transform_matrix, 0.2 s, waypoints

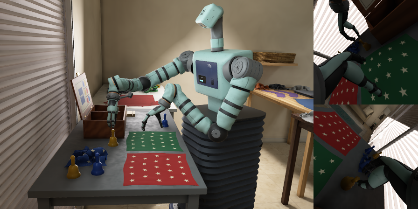R 594 -37 105, 0 0 -100, 50 87 0, 24, tips 13 21 104, 18 58 105, 3 58 105. L 405 -1 80, 0 0 -100, -100 0 0, 81, tips 13 10 103, 18 -89 104, 3 -89 105. Base. Camera 874 1063 478, -40 -88 -24, -91 41 3
right matrix: -0.867 0.498 0.002 0.594 0.498 0.867 -0.002 -0.037 -0.003 -0.001 -1.000 0.105; gripper: 0.024; thumb: 0.013 0.021 0.104; index: 0.018 0.058 0.105; middle: 0.003 0.058 0.105
left matrix: 0.000 -1.000 -0.003 0.405 -1.000 0.000 0.004 -0.001 -0.004 0.003 -1.000 0.080; gripper: 0.081; thumb: 0.013 0.010 0.103; index: 0.018 -0.089 0.104; middle: 0.003 -0.089 0.105
base: 0.000 0.000 0.000

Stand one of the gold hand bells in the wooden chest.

right matrix: -0.868 0.496 0.004 0.595 0.496 0.868 -0.002 -0.035 -0.004 0.000 -1.000 0.101; thumb: 0.012 0.021 0.104; index: 0.017 0.057 0.105
left matrix: 0.000 -1.000 -0.003 0.405 -1.000 0.000 0.005 -0.001 -0.005 0.003 -1.000 0.080
